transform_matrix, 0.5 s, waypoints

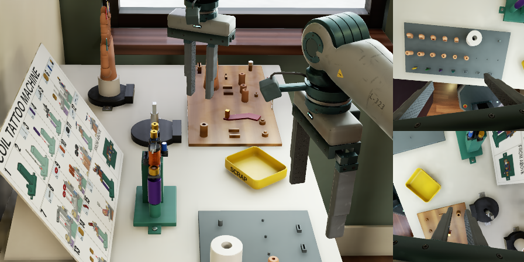R 584 -263 148, 0 0 -100, 81 -58 0, 30. L 528 196 178, 0 0 -100, 0 -100 0, 128. Base. Camera 914 925 767, -23 -83 -50, -97 25 1
right matrix: 0.581 0.814 0.000 0.584 0.814 -0.581 -0.002 -0.263 -0.002 0.001 -1.000 0.148; gripper: 0.030
left matrix: 1.000 0.001 -0.002 0.528 0.001 -1.000 0.001 0.196 -0.002 -0.001 -1.000 0.178; gripper: 0.128
base: 0.000 0.000 0.000

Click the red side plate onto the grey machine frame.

right matrix: 0.084 0.994 -0.077 0.555 0.978 -0.067 0.198 -0.309 0.192 -0.092 -0.977 0.110
left matrix: 1.000 0.001 -0.002 0.528 0.001 -1.000 0.000 0.195 -0.002 0.000 -1.000 0.178
